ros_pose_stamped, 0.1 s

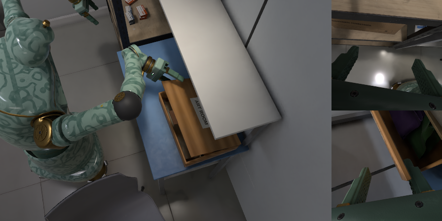R 653 -196 162, 66 -64 -41, -32 25 -91, 56. L 461 367 68, 44 -17 -88, -28 -96 4, 90. Base. Camera 386 -682 1144, 16 36 -92, 91 -40 0
right_pose: {position: {x: 0.6529, y: -0.1962, z: 0.1616}, orientation: {x: -0.341, y: 0.766, z: -0.506, w: 0.203}}
right_gripper: {position: 0.0555}
left_pose: {position: {x: 0.4606, y: 0.3673, z: 0.0678}, orientation: {x: 0.961, y: -0.134, z: 0.237, w: 0.055}}
left_gripper: {position: 0.0900}
base: {forward: 0.0000, left: 0.0000, turn_left: 0.000}

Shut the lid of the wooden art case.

right_pose: {position: {x: 0.6473, y: -0.1953, z: 0.1499}, orientation: {x: -0.299, y: 0.782, z: -0.499, w: 0.223}}
right_gripper: {position: 0.0553}
left_pose: {position: {x: 0.4605, y: 0.3672, z: 0.0678}, orientation: {x: 0.961, y: -0.134, z: 0.237, w: 0.055}}
